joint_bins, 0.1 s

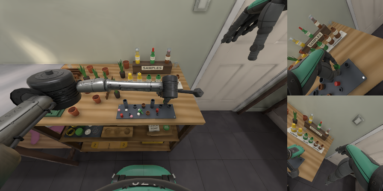R joints 90 70 -41 121 -98 103 -136, 425 -275 349, 0 -1 -100, 100 0 0, 96, tips 15 -12 123, 21 106 124, 4 106 125, -13 107 122, -28 104 102. L joints 84 10 -92 101 41 -83 84, 453 -117 55, -1 0 -100, -98 17 1, 8, tips 15 -31 124, 15 -63 125, 7 -44 68, -10 -40 60, -21 -40 54. Torso joints 253. Base. Head 0 42. Camera 133 0 463, 66 0 -75, 0 -100 0

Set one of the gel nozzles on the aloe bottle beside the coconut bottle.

128 128 128 128 128 128 128 255 128 128 128 128 128 128 128 128 128 128 128 128 128 128 128 131 128 133 116 135 135 112 0 128 128 128 128 128 128 128 128 127 128 127 127 128 127 127 128 128 128 128 128 128
